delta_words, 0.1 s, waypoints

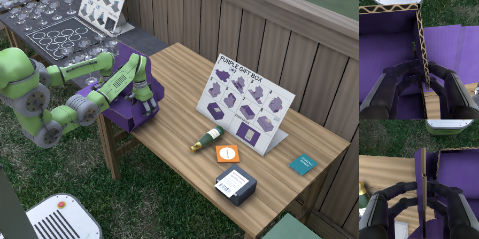R -156 1154 1254, 10 99 -11, -73 15 67, 0, tips 18 -9 130, 18 5 130, -18 5 130, -18 -9 130. L -360 1237 1444, -8 99 7, -65 -11 75, 0, tips 19 9 146, 18 -4 143, -18 -6 141, -18 9 142. Base. Camera 2033, 0 69 72, 100 0 0

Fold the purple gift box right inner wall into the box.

R left 13 up 1 away 6 tipleft 1t501509495i498483485m498483486r498520489 L left 3 down 13 near 3 tipnear 3 tipleft 2t499487494i500513494m500508496r500488494 B500500500
